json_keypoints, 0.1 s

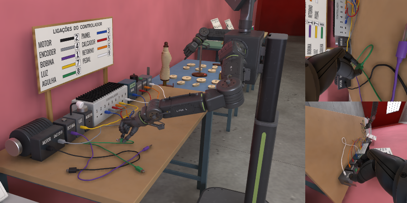R 450 -368 224, 58 5 -81, -9 100 0, 14, tips 12 21 104, 13 58 105, 6 36 62, -8 34 55, -18 33 50. L 424 591 56, 37 45 -81, -79 61 -2, 2, tips 13 -29 104, 15 -50 105, 5 -38 53, -8 -36 46, -19 -35 42. Base. Camera -143 1684 652, 35 -88 -33, -92 -38 2
{"right": {"points": [381.0, -373.5, 321.7, 451.9, -384.3, 223.9, 448.8, -350.7, 223.8], "thumb": [12.5, 20.7, 104.4], "index": [12.7, 57.7, 105.4], "middle": [5.7, 36.3, 61.7], "ring": [-8.3, 33.6, 55.5], "little": [-18.1, 33.0, 50.0]}, "left": {"points": [379.5, 536.8, 152.8, 415.0, 598.2, 55.4, 432.8, 584.5, 55.8], "thumb": [13.0, -29.0, 104.2], "index": [14.6, -50.4, 104.9], "middle": [5.4, -37.6, 52.7], "ring": [-8.2, -36.5, 46.4], "little": [-18.6, -35.2, 42.2]}, "base": [0.0, 0.0, 0.000]}

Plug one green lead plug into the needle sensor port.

{"right": {"points": [380.9, -373.5, 321.7, 451.8, -384.4, 224.0, 448.7, -350.4, 224.0], "thumb": [12.6, 20.7, 104.4], "index": [12.5, 56.9, 105.3], "middle": [5.7, 36.4, 61.9], "ring": [-8.3, 33.5, 55.5], "little": [-17.6, 33.2, 49.5]}, "left": {"points": [375.7, 523.7, 149.4, 427.6, 577.5, 55.0, 440.6, 562.2, 55.5], "thumb": [17.6, -52.6, 93.8], "index": [17.2, -27.8, 94.0], "middle": [5.3, -37.7, 53.3], "ring": [-8.3, -35.8, 47.0], "little": [-18.4, -35.2, 42.1]}}
